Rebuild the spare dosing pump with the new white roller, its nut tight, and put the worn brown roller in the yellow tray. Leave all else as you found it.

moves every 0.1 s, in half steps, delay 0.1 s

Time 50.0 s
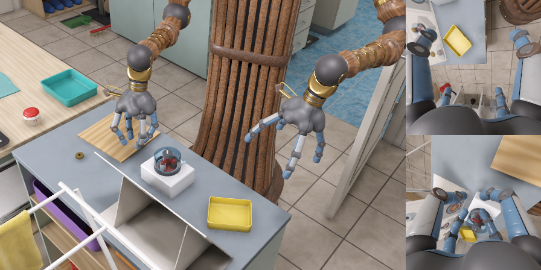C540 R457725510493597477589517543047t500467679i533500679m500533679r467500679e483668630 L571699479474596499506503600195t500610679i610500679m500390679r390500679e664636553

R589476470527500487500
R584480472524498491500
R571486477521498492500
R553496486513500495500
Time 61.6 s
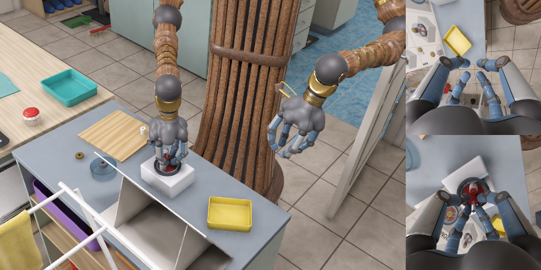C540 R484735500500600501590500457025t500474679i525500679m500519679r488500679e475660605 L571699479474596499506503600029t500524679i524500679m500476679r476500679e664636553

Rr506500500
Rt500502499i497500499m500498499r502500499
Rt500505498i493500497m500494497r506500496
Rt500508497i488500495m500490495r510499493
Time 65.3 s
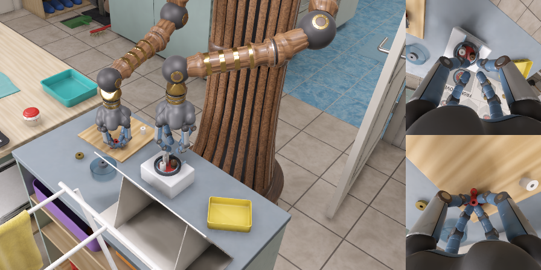C540 R432758541500600500590500456017t500477678i524501679m500513676r490501678e481668632 L489721502500600500583500556029t500524679i524500679m500476679r476500679e588625524

R503498503500506500500t500499500i501500500m500502500r499500500
R503498501500506500500t500498500i502500500m500502500r498500500
Rt500498500i502500500m500503500r497500500
Rt500494500i506500500m500508501r492500500
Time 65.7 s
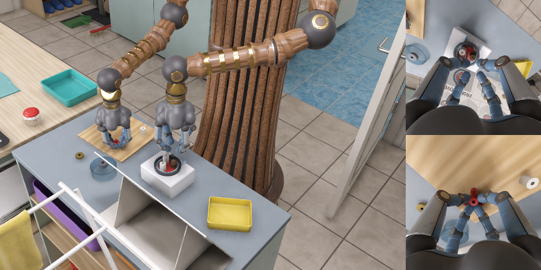C540 R432758542501600500588500452022t500474678i527501679m500515676r488501678e481668632 L489721502500600500583500556029t500524679i524500679m500476679r476500679e588625524

R503498501t500489500i511499499m500516502r481500500
Rt500490500m500517502r478500500
Rt500495501i505499500m500513502
hold
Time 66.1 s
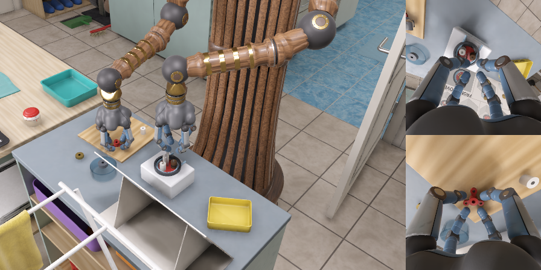C540 R432758542501600500588500452048t500464678i536500678m500532678r468501678e481668632 L489721502500600500583500556029t500524679i524500679m500476679r476500679e588625524

R504498500m500504501r496499501 L505500502
hold
R504496500 L504498500
hold
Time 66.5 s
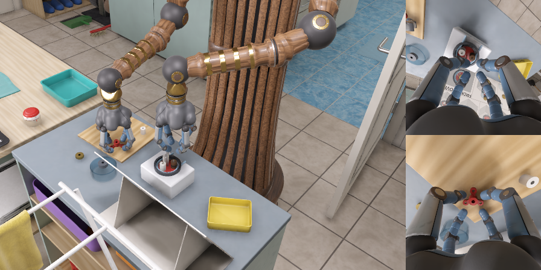C540 R432758541501600500588500452052t500464679i536500679m500535679r464500679e481668632 L489721502500600500583500556029t500524679i524500679m500476679r476500679e588625524

R503498501
hold
R503490501 L503506501
R503474501 L503522503
R505460507500504500500t500506500i495500500m500495500r505500500 L503538503
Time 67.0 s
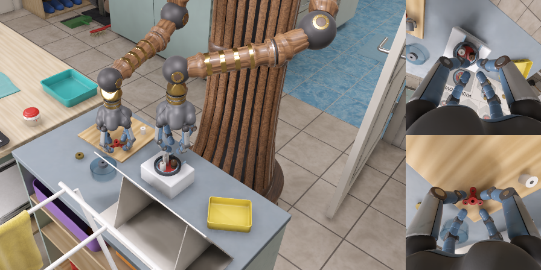C540 R433757541501600500588500452052t500464679i536500679m500535679r464500679e482668632 L489723502500600500583500556029t500524679i524500679m500476679r476500679e588626525

R511452513500508500500 L505548502
R527452526500514500500t500506500i495500500m500495500r505500500 L503548503
R546458542500524500500t500505500i495500500m500495500r506500500 L503544503e481508512
R557468553502532499500i495500500m500495500r505500500 L503536503
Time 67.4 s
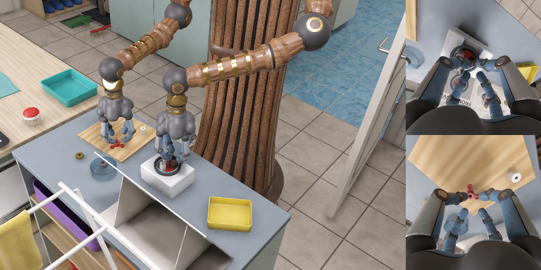C540 R436747545500600499584499445041t500471679i531500679m500531679r469500679e490669638 L489734502500600500583500556029t500524679i524500679m500476679r476500679e584629528

R561476558502536499500t500503499i497500499m500497499r503500499 L504526500
R558482557502534499500t500506498i492500497m500492497r508500497e571498535 L504516500
R555490554502532499500t500500499i498500500m500499500r501500500e570494531
R547496544502528499500t500499500i500500501 Lt500494500i495500500m500505500r505500500
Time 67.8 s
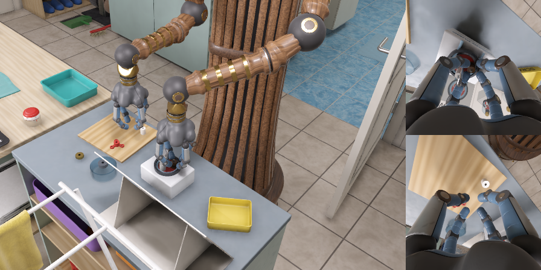C540 R448742558501600499567499426029t500476678i525500677m500525677r475500678e507669647 L490739502500600500583500556029t500524679i524500679m500476679r476500679e583630530

R536502531503520501500 L501498502
R520504518501510502500 Lt500494500i495500500m500502500r505500500
R507502508500504500500 Lt500494500i499500500m500500499r505500500
Lt500494500r505500500
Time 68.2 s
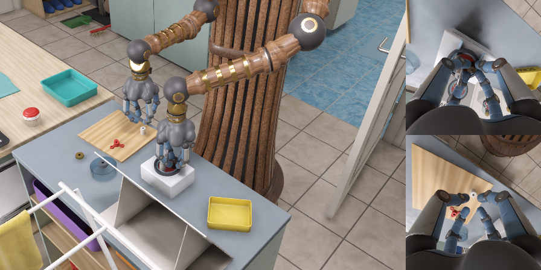C540 R454742563500600500557500418032t500474678i526500679m500526679r474500679e513668650 L490739502500600500583500556021t500518679i521500680m499478680r481500679e583630530

Lt500494500r505500500
Lt500498500r506500500
Lt500498499i497500499m501502499r502500499
Lt500495497i492500496m501507497r506500496
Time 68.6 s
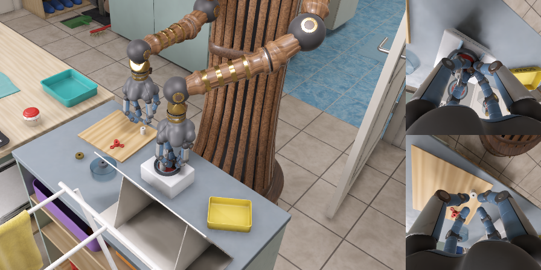C540 R454742563500600500556500417032t500474678i526500679m500526679r474500679e513668650 L490739502500600500583500556018t500513680i521500680m500476679r485500680e583630530

R503508503 L501492502t500492495i488500494m500512494r510500493
R507524502 L501480502t500491495i486500493m500514493r512500493
R506538500 L502464499t500495497i491500496m500510496r507500496
R504544500 L503450501t500494497m500510496
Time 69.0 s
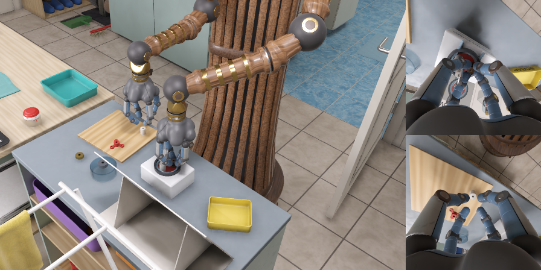C540 R455746563501600500556500417032t500474678i526500679m500526679r474500679e512668650 L490736502500600499583500556015t500512679i519500679m500477679r486500678e585629529

R503540501 L503444501i490499495m500511495r508499496
R501530502 L503442501t500493496i488499494m500512494r510499495e509480479
R501518502 L506448498m499513493r510499494e509478479
L514456492
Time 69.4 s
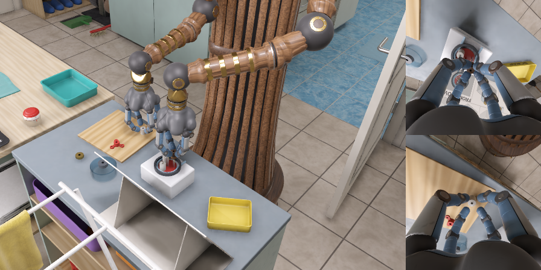C540 R455754563501600500556500417033t500474678i526500679m500526679r474500679e511668650 L490724502500600499583501556015t500512679i519500679m500477679r486500678e589626524

Rt500504500i495500500m500496500r505500500 L531472480t500493496
L550488464m500512494
Rt500504500i495500500m500495500r505500500 L566502453t500494497i489499495m500510495r508499496
Rt500504500i495500500m500495500r506500500 L575514445t500495498i491499496m500509496r506499497e548498492
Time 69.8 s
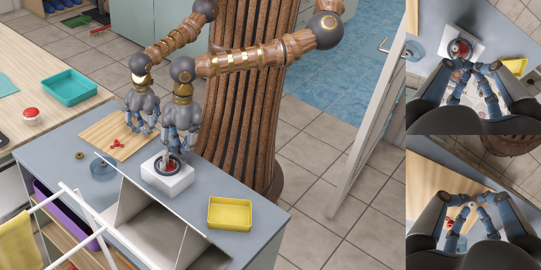C540 R455755563500600500556500417028t500477679i523500679m500524679r477500679e511668650 L496719497500600499583501556015t500512679i519500679m500478679r486500678e595625523

Rt500504500i495500500m500495500r506500500 L578522442e547498493
Rt500504500i495500500m500495500r501500499 L578528442m500510495e544502498
Rt500499500i494500500m500495500r500500499 L577534445i491499495e539506500
Ri494500500m500495500 L575536445e533504502
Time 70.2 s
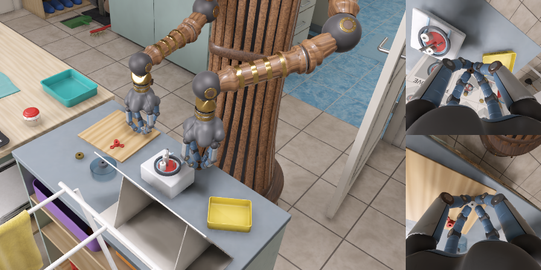C540 R455755563500600500556500417018t500480679i518500679m500518679r480500680e512668650 L515725483500600500583501556015t500512679i520500679m500477679r486500678e609626522

Rt500501499i498500499m500499499r502500499 L574542448e523506504
Rt500506498i495500496m500496497r507500497 L572546447e515506505
Rt500509496i492500494m500493495r511500494 L566548453e507508506
Rt500507497r511500495 L552548463t500494496i490499494m499512494r508499495e496508506
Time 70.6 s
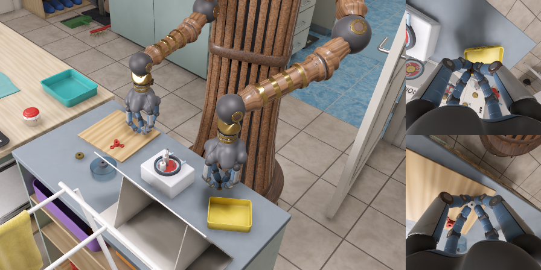C540 R455755563500600500556500417017t500480679i516500679m500516679r479500679e511668650 L531735471500600500583500556015t500512679i519500679m500477679r486500678e614627524

Ri492499496 L536542476t500493496i488499494m499513494r510499495
Rr509499496 L521534488m500514493
Rm500493496r510499495 L509520496m500513493
L503508501
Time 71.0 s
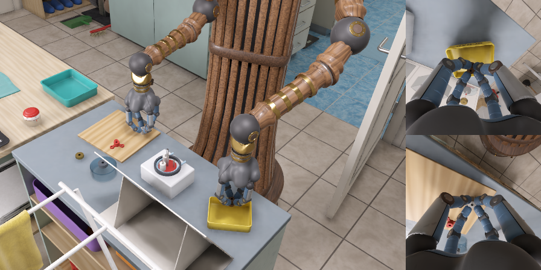C540 R455755563500600500556500417016t500481679i516501679m500516678r480500679e512668650 L538744466500600500583500556015t500512679i519500679m499477679r486500678e612629525

Lt501494497i490499495m500511495r508499496
Lt501495498i492499496m500509496r506498497
hold
Lt501495497m500510495
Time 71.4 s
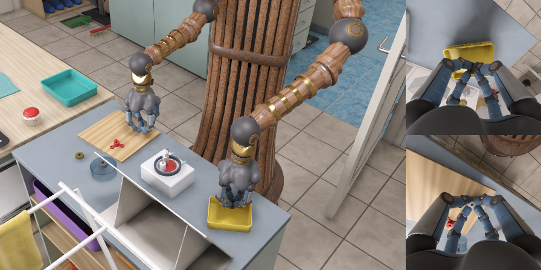C540 R455755563500600500556500417016t500480679i516500679m500516678r480500679e512668650 L538745466500600500583500556015t500512679i519500679m500477679r486500679e612629525

Lr507499496
hold
hold
R499500503t500507497i492498496m500493497 L499498503
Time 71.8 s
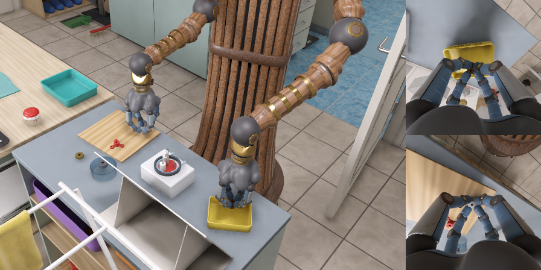C540 R455755563500600500556500417016t500480679i516500679m500516678r480500679e511668650 L538745466500600500583500556015t500512679i519500679m500477679r486500679e612629525

hold
L499498503
hold
Rt500507496i491498495
R501498502 L501498502i492498496m500511495
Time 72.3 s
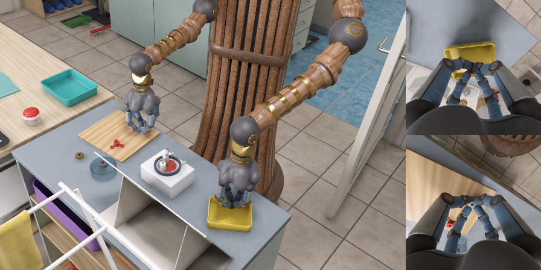C540 R455755563500600500556500417016t500481679i516500679m500516678r480500679e511668650 L538745466500600500583500556015t500512679i519500679m500477679r486500679e612629525

R501486502t500508496m500492496r511499495 L497506497
R500470500 L495518491
R504456494i490498495r511498494 L495530493
R509446486m500491496r512498494 L497534499i491499496m500512494
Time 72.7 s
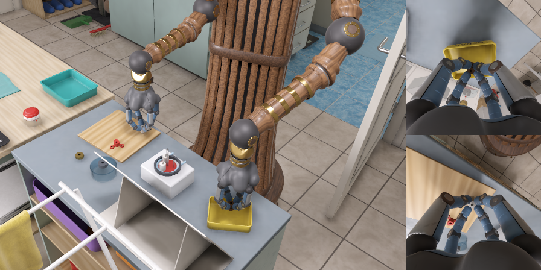C540 R455750563500600500556500417015t500481679i516500679m500516678r480500679e512668650 L537748464500600500583500556015t500512679i519500679m500477679r486500679e606630526

R519436467t500509495i489498494m500490495r513498493 L501532502t501494497i490499495m500513493r508498496
R529430446 L503524501i488499494m500514492r509498495
R536432433m499491495 L501518502t501495497i490499494m500513493r508498495
R540436425 L501514502t501495498i492499496m500510496r506499497
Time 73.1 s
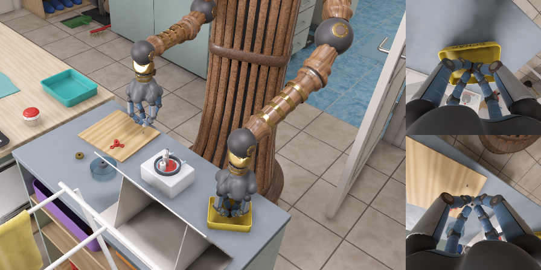C540 R460736554500600500556500417015t500481679i516500679m500515678r481500679e506669647 L537755464500600500583500556015t500512679i519500679m500478678r486500678e601631527

R543438421 Lt500498499i497499499m500503499r502499499
R545442421 Lt500501500i501500500m500499500r499500500
R546446418 Li502500500m500499500r499500500
R545450416 Lt500502500i502500500m500498500r498500500
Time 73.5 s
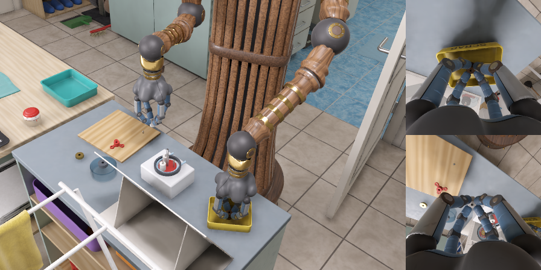C540 R470723536499600500556501417015t500481679i516500679m500515678r481500679e491669635 L537757464500600500583500556018t500513679i521500679m500476679r484500679e600631528

R546458414 Lt500503500i502500500m500498500r498500500
R547464411e418474409 L501496504t500508500i505500500m500494500r493500500
R549474410 L501482504t500511500i507500500m500492500r491500500
R546488414 L501466502i505500500m500495500r492500500
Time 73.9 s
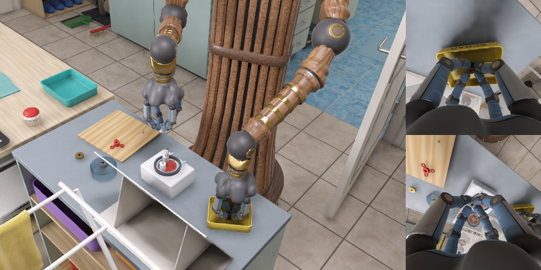C540 R479715519499600501556501417015t500481679i516500679m500515678r481500679e478666621 L537757464500600500583500556024t500517679i523500679m500474679r482500679e601631528

R539508429 L503452503i501500500m500499500e531484486
R530526450 L509446507496500501500t500504500i501500500m500501500r496500500e546486485
R517538472 L518446514491500504500t500508500i506500500m500495500r492500500e574494497
R506542489 L528448522483500506500t500513500i512500500m500489500r487500500e590500506
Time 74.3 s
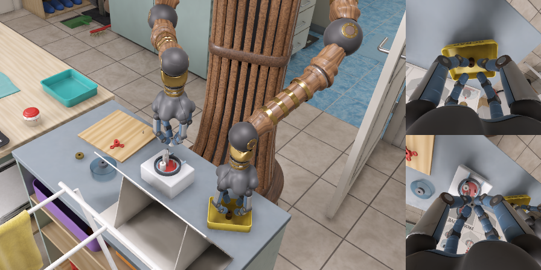C540 R489718502499600501556501417015t500481679i516500679m500515678r481500679e472659604 L538746464499600497583503556038t500527679i527500679m500469679r474500678e616629526

R501542497 L536450527479500508500t500516500i516500500m500484500r483500500e599498511
R503536501 L542454531478500509500t500517500i518500500m500481500r481500500e602500521
R501530502 L545456534474500510500t500518500i519500500m500481500r481500500e602508536
R499516503 L548456535472500511500t500516500i518500500m500483500r483500500e602512549
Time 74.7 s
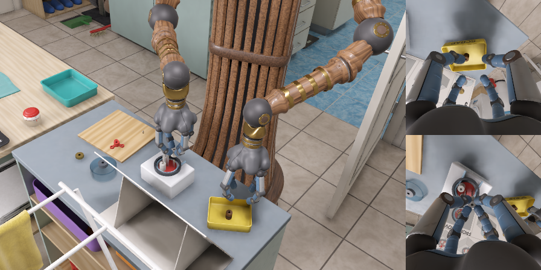C540 R489727501500600500556500417015t500481679i516500679m500515678r481500679e472660605 L546735470493598480582517554075t500546679i545500679m500452679r455500678e640630532

L550456536470500511500i512500500m500490500e598514559
L552458540468500510500m500497500e592514567
L550460541468500510500e586514574
L547464538468500512500e576512576
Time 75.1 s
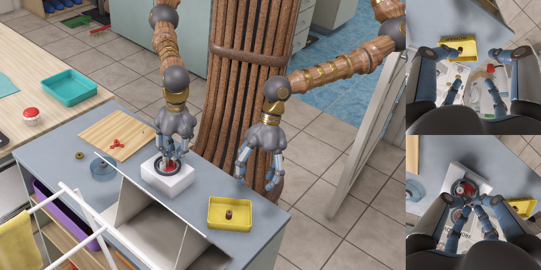C540 R489728501500600500556500417015t500481679i516500679m500515678r481500679e473660605 L557725477485589457580536547100t500559679i559500679m500440679r441500678e662633547

L545468532470498511500
Ri489497494r513498493 L533474526477500507500
L522482519484500504500
L510492509
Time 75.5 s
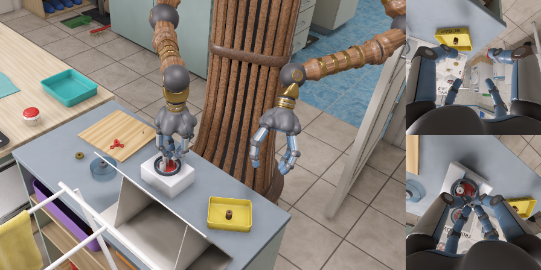C540 R489728502500600500556500417015t500481679i516500679m500515678r481500679e472660605 L565718483479578441577550539099t500559679i560500679m500440679r441500678e674634561

hold
hold
hold
L501498504498500501500
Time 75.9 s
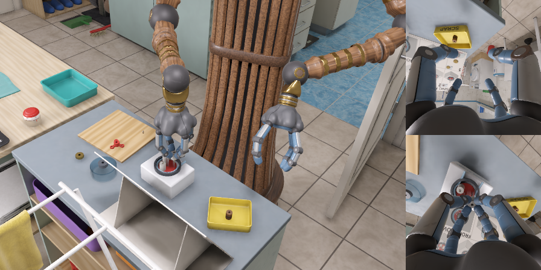C540 R489728501500600500556500417015t500481679i516500679m500515678r481500679e472660605 L566718483479577439577551539099t500559679i560500679m500440679r441500678e674635562

hold
hold
R497498503
R497498503
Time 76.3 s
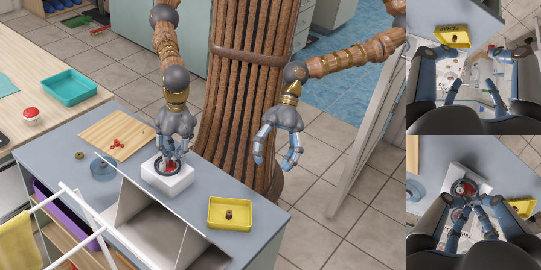C540 R489728501500600500556500417015t500481679i516500679m500515678r481500679e472660605 L566718483479576439577552538099t500559679i560500679m500440679r441500678e674635563

hold
Ri490497495m500492496r513497493
hold
R499502503
